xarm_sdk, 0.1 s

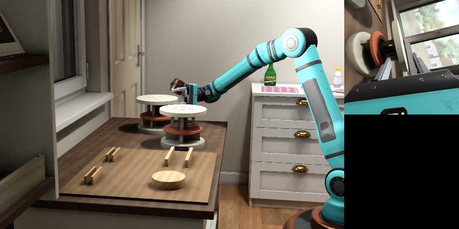R 853 -72 145, 47 88 0, 0 0 100, 57. Camera -46 1871 515, 42 -89 -21, -90 -43 1
arm.set_servo_cartesian([852.6, -71.9, 144.8, 90.0, 0.0, 152.2])
arm.set_gripper_position(441)

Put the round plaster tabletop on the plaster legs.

arm.set_servo_cartesian([833.1, -109.1, 159.3, 90.0, 0.1, 152.2])
arm.set_gripper_position(751)
